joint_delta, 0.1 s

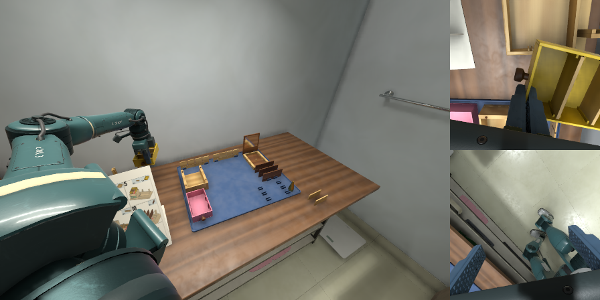R joints -19 130 35 113 -51 85 90, 371 -278 419, -1 -1 -100, -76 -65 1, 110. L joints 101 88 -117 61 -82 76 -69, 324 697 171, 0 0 -100, 64 77 0, 2. Torso joints 456. Base. Head 40 34. Camera 99 57 623, 63 53 -56, 64 -77 0

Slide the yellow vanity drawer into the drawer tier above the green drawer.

R498501500498499499498500 L500499500500500499501498 B481499542
